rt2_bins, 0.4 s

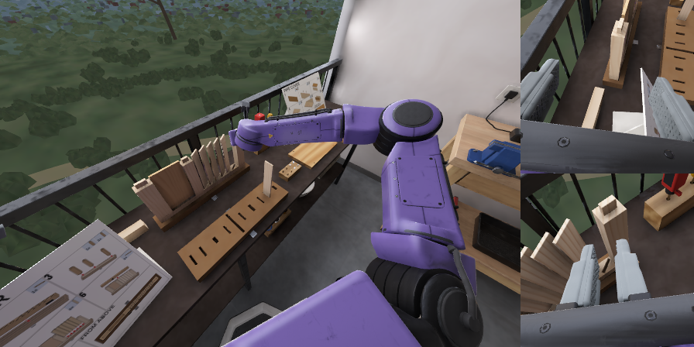R 669 -180 1087, 82 -7 -58, -9 -100 -1, 21. L 489 396 1179, 52 -70 -49, -84 -53 -15, 94. Base. Camera 123 -31 1484, 62 -27 -73, -40 -92 0

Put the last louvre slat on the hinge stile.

0 94 109 124 130 129 181 188 128 128 128 128 128 128 0 128 128 128
